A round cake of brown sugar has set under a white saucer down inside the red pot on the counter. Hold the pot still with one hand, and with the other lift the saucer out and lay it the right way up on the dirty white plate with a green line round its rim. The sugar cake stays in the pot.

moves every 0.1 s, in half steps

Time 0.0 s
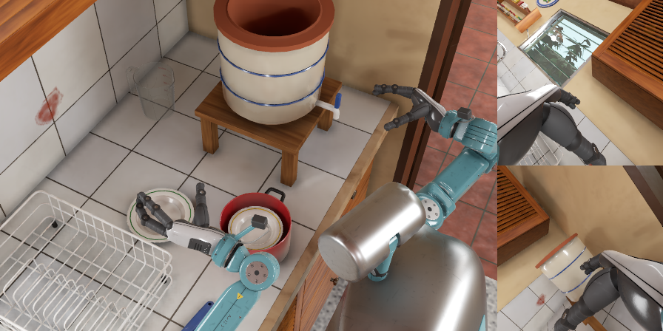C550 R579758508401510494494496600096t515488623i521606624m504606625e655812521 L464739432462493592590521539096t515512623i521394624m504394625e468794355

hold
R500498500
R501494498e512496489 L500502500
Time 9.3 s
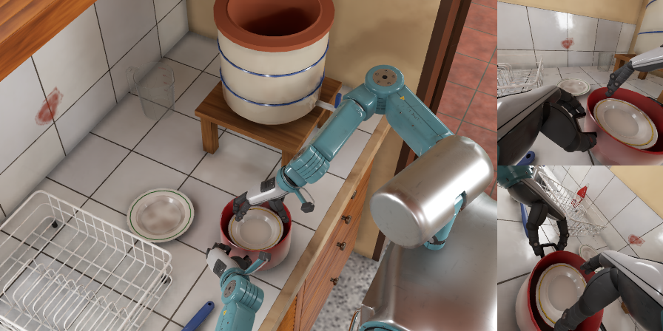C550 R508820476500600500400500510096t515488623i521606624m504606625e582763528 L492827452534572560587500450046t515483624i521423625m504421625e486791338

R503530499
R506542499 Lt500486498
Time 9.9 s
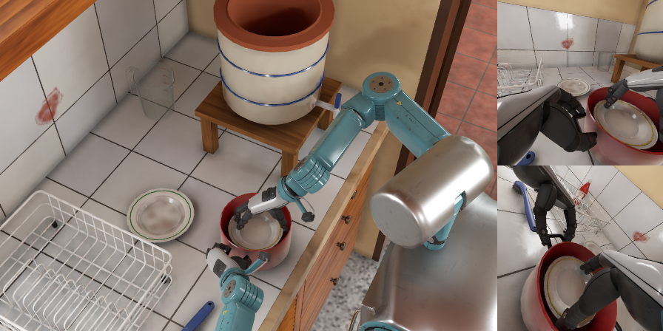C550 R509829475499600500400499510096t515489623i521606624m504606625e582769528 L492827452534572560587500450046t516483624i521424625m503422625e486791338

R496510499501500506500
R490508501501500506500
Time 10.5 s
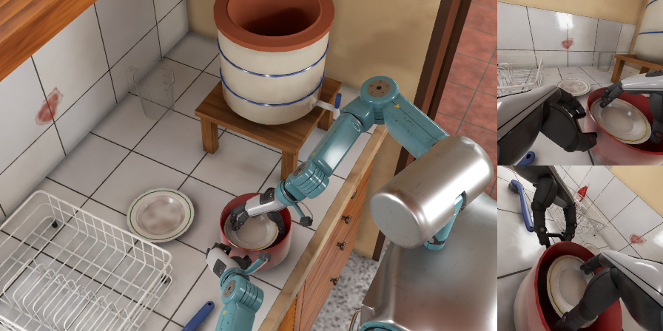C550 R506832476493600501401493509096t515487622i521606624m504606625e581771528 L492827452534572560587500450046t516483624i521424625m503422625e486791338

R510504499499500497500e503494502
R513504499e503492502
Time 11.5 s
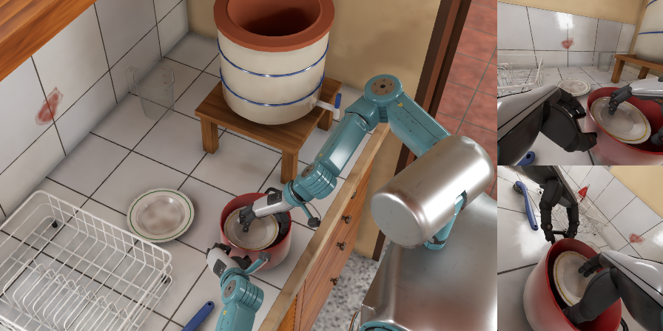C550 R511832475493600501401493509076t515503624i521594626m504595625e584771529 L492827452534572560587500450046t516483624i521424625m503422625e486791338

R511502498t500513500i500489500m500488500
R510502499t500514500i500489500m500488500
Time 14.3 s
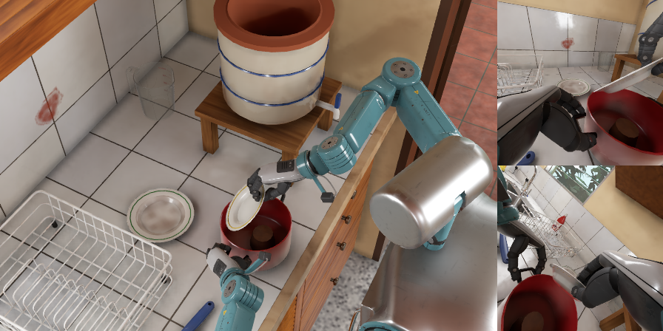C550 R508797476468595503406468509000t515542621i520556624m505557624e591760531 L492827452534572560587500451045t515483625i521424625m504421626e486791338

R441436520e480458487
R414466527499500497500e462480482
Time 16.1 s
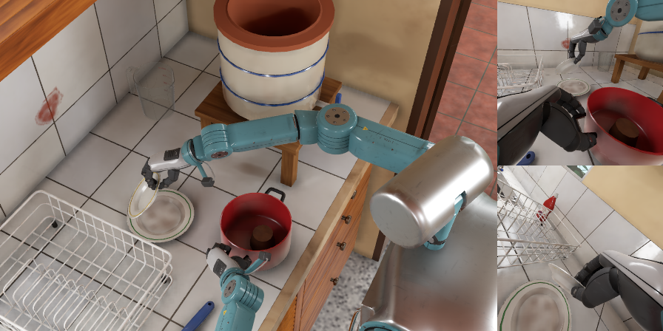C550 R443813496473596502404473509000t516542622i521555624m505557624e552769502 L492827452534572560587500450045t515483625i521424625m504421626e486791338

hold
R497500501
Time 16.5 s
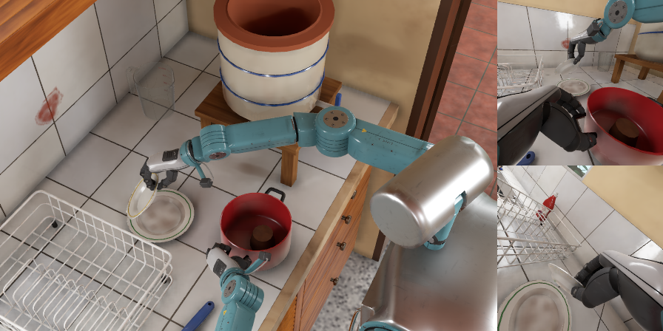C550 R442814497472596503404472509000t516542622i521555624m505557624e551770500 L492827452534572560587500450045t515483625i521424625m504421626e486791338

R503516502
R507532504
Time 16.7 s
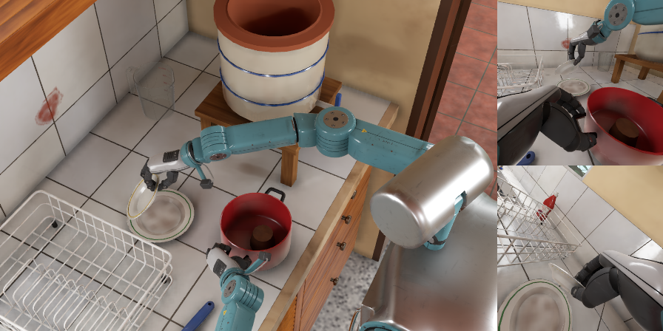C550 R443816497472596503404472509000t516542622i521555624m505557624e551770500 L492827452534572560587500450045t515483625i521424625m504421626e486791338

R508540506
R508538503
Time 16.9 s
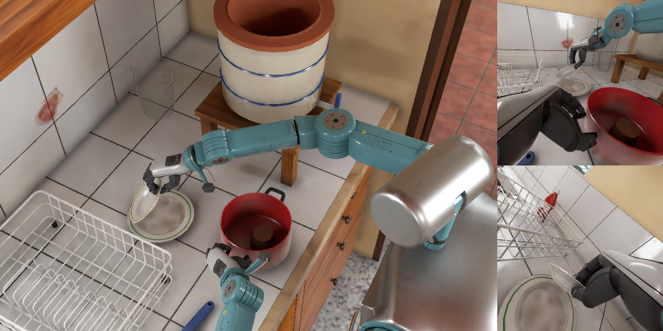C550 R444820497472596503404472509000t516542622i521555624m505557624e552773501 L492827452534572560587500450045t515483625i521424625m504421626e486791338

R513538502e508510513
R519536501
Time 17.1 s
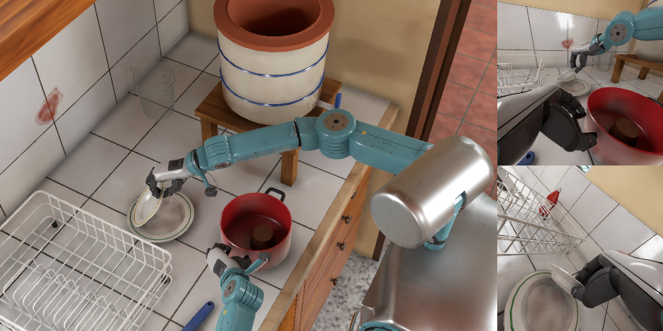C550 R445824497472596503404472509000t516542622i521555624m505557624e552774502 L492827452534572560587500450045t515483625i521424625m504421626e486791338

R522532500t502513495m499492496
R521534497
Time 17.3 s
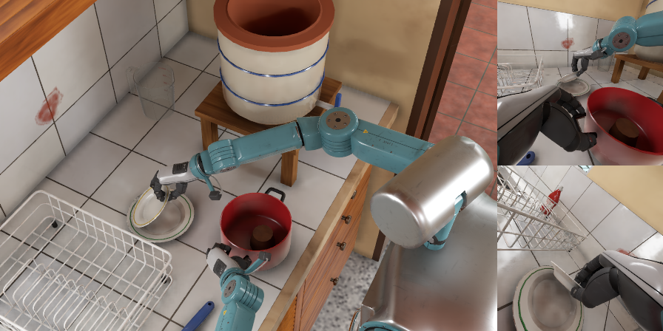C550 R447828497472596503404472509000t516541622i521554624m504557624e554775505 L492827452534572560587500450045t515483625i521424625m504421626e486791338

R520536499
R518538498t502515494m501494497
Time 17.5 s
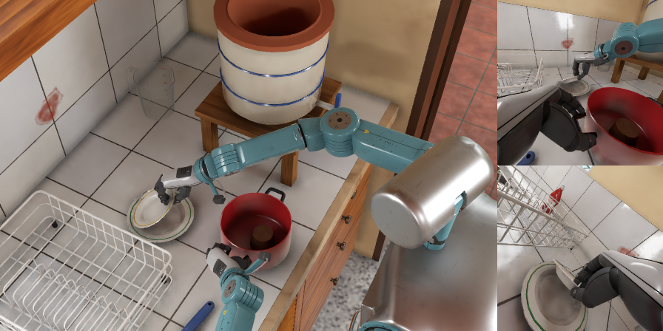C550 R449831497472596503404472509000t516540622i521554624m504556624e556777506 L492827452534572560587500450045t515483625i521424625m504421626e486791338

R516536498
R513532499
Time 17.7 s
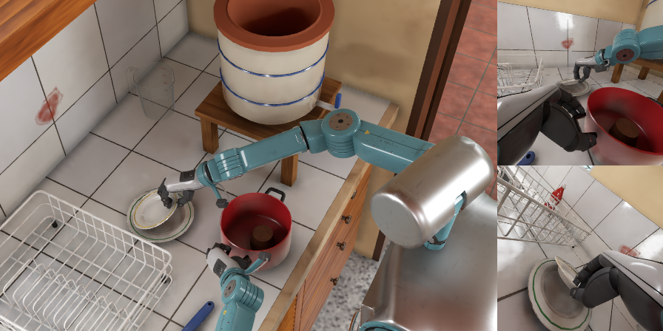C550 R451835497471596503405471509001t516539623i521554624m505556623e557779507 L492827452534572560587500450045t515483625i521424625m504421626e486791338

R510530499
R507524500
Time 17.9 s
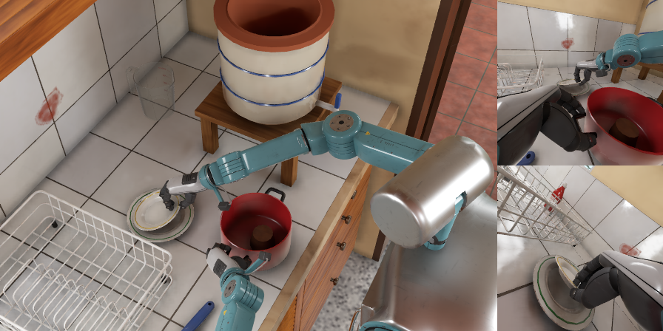C550 R452837497471596503405471509002t516538623i521554623m505556623e558781508 L492827452534572560587500451045t515483625i521424625m504421626e486791338

R506516499
R503510499
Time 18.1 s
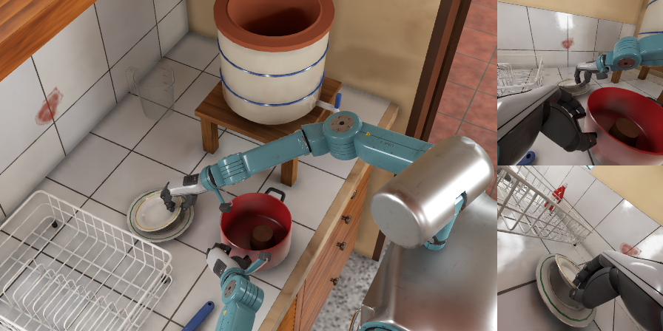C550 R452838497471596503405470509003t516537623i521554623m505556623e558782508 L492827452534572560587500450045t515483625i521424625m504421626e486791338

Rt501519493i499487494m500495498
hold
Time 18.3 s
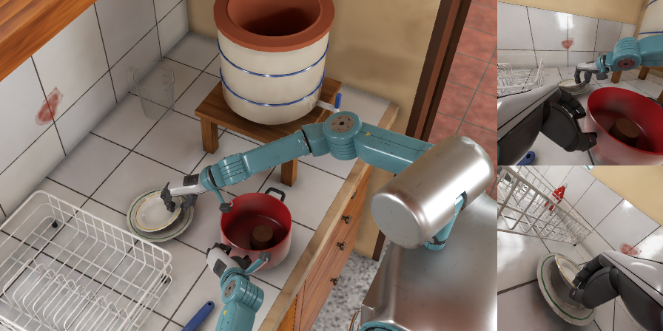C550 R452838497470595503405470509003t516537623i522554623m505556623e558782508 L492827452534572560587500451045t515483625i521424625m504421626e486791338

hold
R504506498t501513496i498492497m500497499 Lt499491499i499506499m501505499
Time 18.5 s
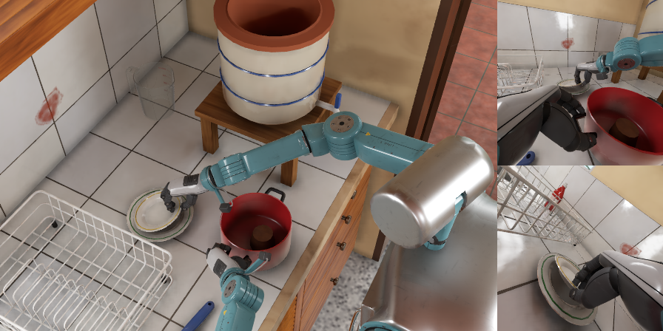C550 R452838497470595503405470509003t516537623i522554623m505556623e558782508 L492827452534572560587500450045t515483625i521424625m504421626e486791338

R508506498t500503499i499498499m500499500 Lt500498500i500501500m500501500
R510504499t500499500i500501500m500501500 Lt500501500i500499500m500499500
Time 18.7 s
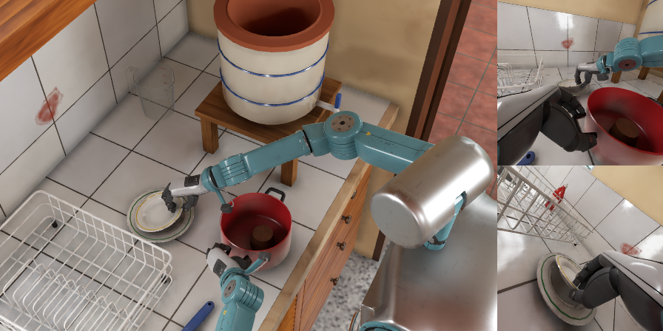C550 R453839497471596503405471509005t516535624i521555624m505557623e559782509 L492827452534572560587500450047t515484625i521424625m504421626e486791338

R510500499i501501500m500502500 Lt500501500i500498500m500498500
R511496498t500500499i501502500m500502500 Lt500502500i500498500m500498500
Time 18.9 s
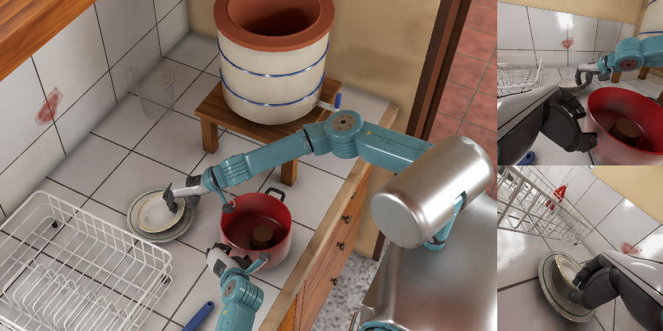C550 R454839497472596503405471509008t516534624i522556624m505558623e560782509 L492827452534572560587500450049t515485625i522422625m504420626e486791338

R511490498t500499499i500502500m500503500 L500500500t500502500i500497500m500497500
R511480498t500493500i500509501m500507501 L497490491t500507500i499493500m500494500
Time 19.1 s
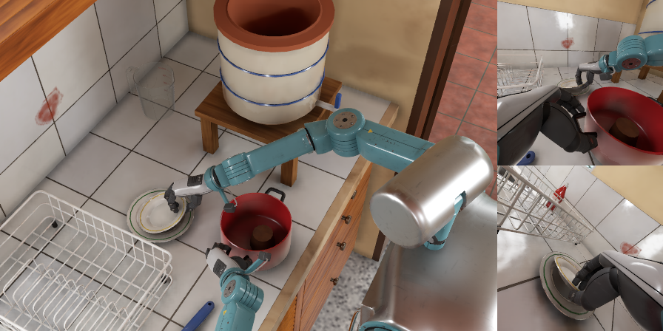C550 R455837496472596503404472509010t516534623i522557624m505560623e561782510 L492827452534572560587500450052t515487625i522420625m504418626e486791338

R513470499t499484500i500515501m500514501 L492478480500498500500t500512500i499486500m500489500e496476481
R514456500t499480500i499516501m500514501e511468519 L487466472t500515500i499483500m500485500
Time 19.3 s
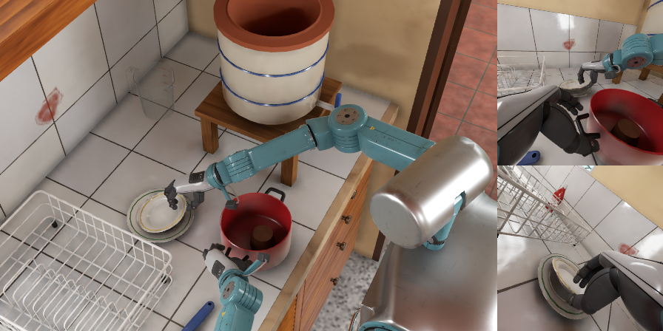C550 R457834496472596503404472509029t516524624i522567625m505568624e562780512 L490824450534572561587500451068t515494625i521411626m504411626e486789336

R516442498t499482500i499511501m500510501 L483458467i500489500m500490500
R520422499501500503500t500494501i499506501 L481450463
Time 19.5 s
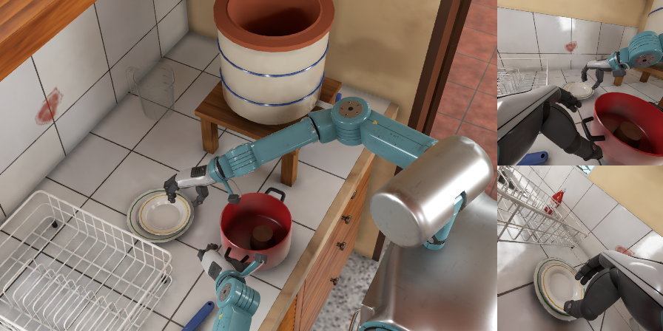C550 R458827496472596503405472509046t515513624i521574625m505574625e563776514 L489820446534572561587500451083t515502625i521404626m504404626e486785333

R527410496500500507500t500502501m499502501 L481446461
R536406497501500517500 L481444461
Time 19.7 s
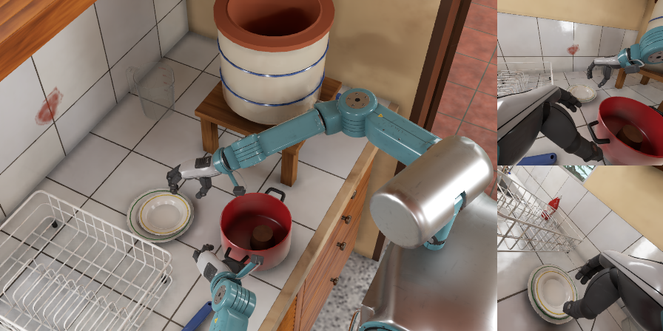C550 R461817496468595503406468509046t515515624i521575626m504575625e566772518 L487814442534572561587500451084t515503625i521404626m504404626e486781329

R544412496501500527500 L481444463
R545424497502500533500t500502500e561500541 L482448469
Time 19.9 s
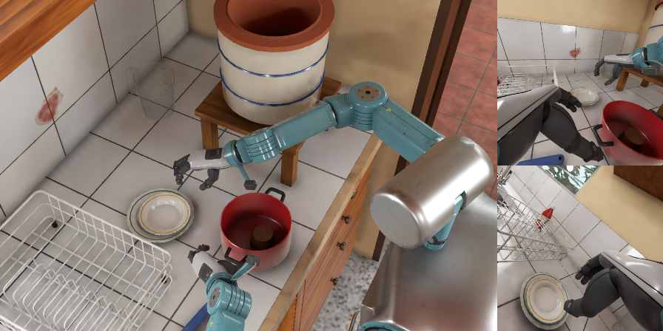C550 R466808495458590504410457509044t515517624i521575626m504576626e572771522 L485808438534572561587500451084t515503625i521404626m504404626e487777324

R543434497502500533500 L486454474
R534448496503500528500 L487464479
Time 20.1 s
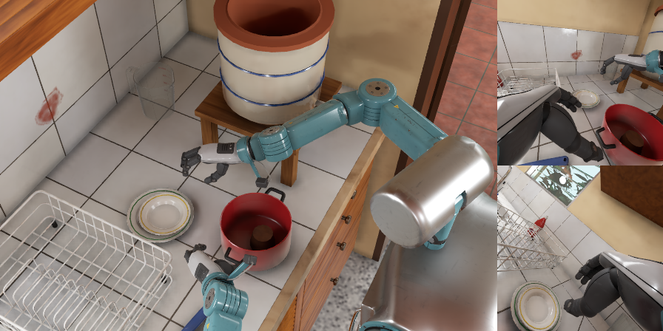C550 R470801495447585505416447508043t515517624i521576626m504576626e579772526 L483803435534572561587500451084t515503625i521404626m504404626e488774321

R526462498503500521500 L491474484500502500500
R513480499 L494484491
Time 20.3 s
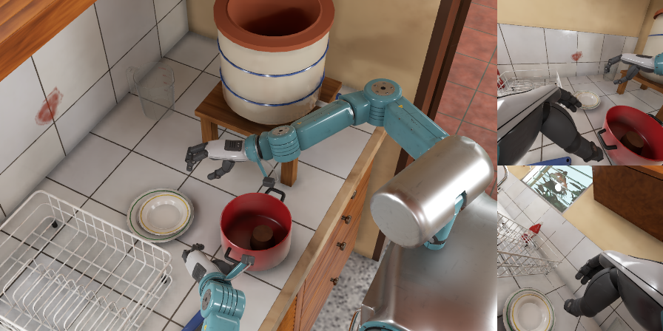C550 R472797495442581506419441508043t515517624i521575626m504576626e582773528 L482801434534572560587500451084t515503625i521404626m504404626e489773320

hold
R500500500
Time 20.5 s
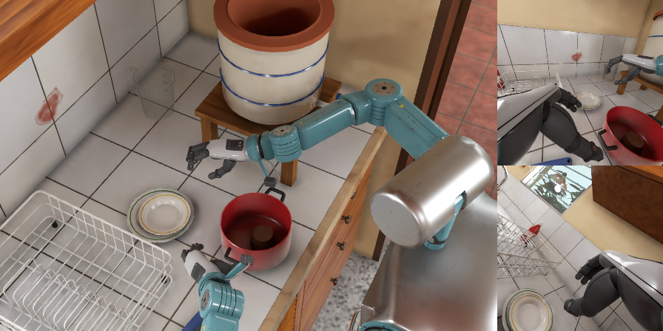C550 R472797495442581506419441508043t515517624i521575626m504576626e583774528 L482800434534572560587500451084t515503625i521404626m504404626e489772319

hold
hold
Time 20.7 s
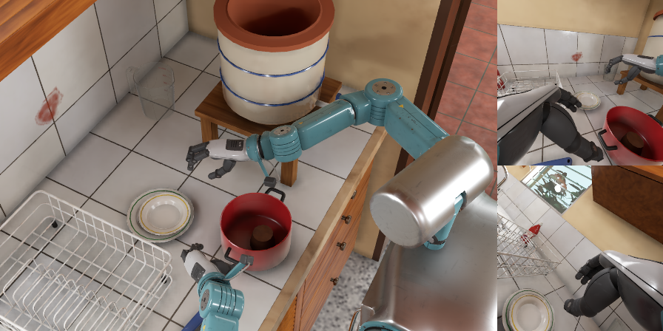C550 R472797495442581506419441508043t515517624i521575626m504576626e583774528 L482800434534572560587500450084t515503625i521404626m504404626e489772319

hold
hold
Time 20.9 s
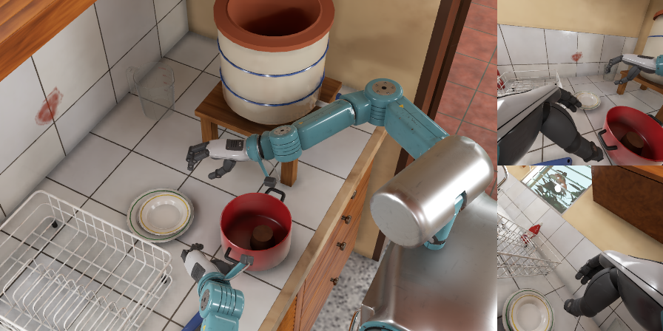C550 R472797495442581506419442508043t515517624i521575626m504576626e583774528 L482800434534572560587500450084t515503625i521404626m504404626e489772319

hold
hold
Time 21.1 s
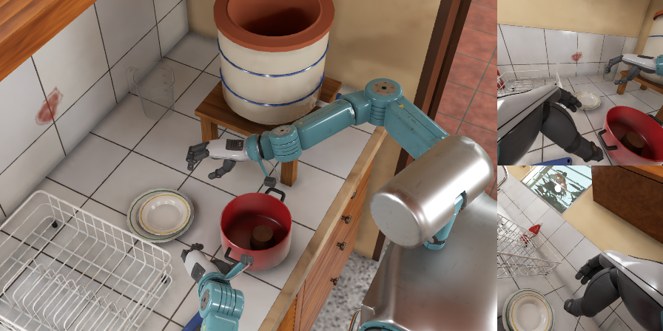C550 R472797495442581506419442508043t515517624i521575626m504576626e583773528 L482800434534572560587500450084t515503625i521404626m504404626e489772319

done
